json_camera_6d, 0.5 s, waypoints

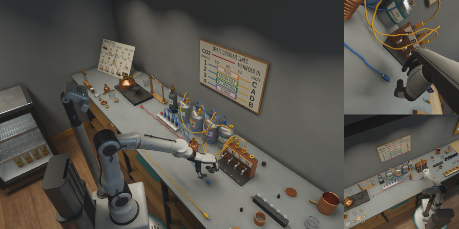R 226 366 1390, 30 92 27, 88 -37 29, 18, tips 24 39 154, 24 95 156, 9 62 105, -14 57 94, -30 56 84. Base. Camera 2029, -6 -79 -61
{"arm": {"position": [0.226, 0.366, 1.390], "rotation": [-0.366, -0.150, 0.918, 0.881, -0.373, 0.290], "gripper": 0.018, "thumb": [0.024, 0.039, 0.154], "index": [0.024, 0.095, 0.156], "middle": [0.009, 0.062, 0.105], "ring": [-0.014, 0.057, 0.094], "little": [-0.030, 0.056, 0.084]}, "base": [0.000, 0.000, 0.000]}

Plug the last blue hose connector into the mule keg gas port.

{"arm": {"position": [0.225, 0.382, 1.406], "rotation": [-0.437, -0.052, 0.898, 0.844, -0.368, 0.389], "gripper": 0.019, "thumb": [0.024, 0.039, 0.154], "index": [0.024, 0.094, 0.156], "middle": [0.009, 0.062, 0.106], "ring": [-0.014, 0.057, 0.094], "little": [-0.030, 0.056, 0.084]}, "base": [0.000, 0.000, 0.000]}
